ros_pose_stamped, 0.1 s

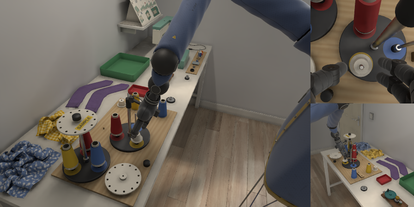R 672 144 859, 32 7 -95, 24 -97 1, 52, tips 0 -38 177, 15 37 178, -15 37 179. Base. Camera 223 684 1503, 45 -67 -58, -81 -58 4
pose: {position: {x: 0.6719, y: 0.1444, z: 0.8587}, orientation: {x: -0.979, y: -0.122, z: -0.163, w: 0.015}}
gripper: {position: 0.0523}
thumb: {thumb_x: 0.0000, thumb_y: -0.0381, thumb_z: 0.1769}
index: {index_x: 0.0152, index_y: 0.0368, index_z: 0.1784}
middle: {middle_x: -0.0152, middle_y: 0.0367, middle_z: 0.1787}
base: {forward: 0.0000, left: 0.0000, turn_left: 0.000}

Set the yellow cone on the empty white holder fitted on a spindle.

pose: {position: {x: 0.6780, y: 0.1221, z: 0.8929}, orientation: {x: -0.976, y: -0.121, z: -0.181, w: 0.016}}
gripper: {position: 0.0594}
thumb: {thumb_x: 0.0000, thumb_y: -0.0417, thumb_z: 0.1768}
index: {index_x: 0.0152, index_y: 0.0402, index_z: 0.1784}
middle: {middle_x: -0.0152, middle_y: 0.0405, middle_z: 0.1787}
base: {forward: 0.0000, left: 0.0001, turn_left: 0.000}
